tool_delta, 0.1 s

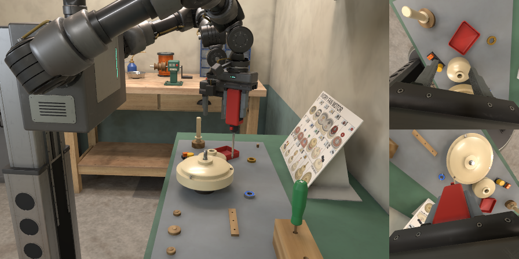R 124 262 953, 0 100 0, -83 0 56, 42. L 80 341 1206, 0 100 0, 84 0 -54, 66. Base. Camera 539, 1 32 95, 100 -2 0

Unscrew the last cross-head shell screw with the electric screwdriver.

R500501509500500500488 L500500500
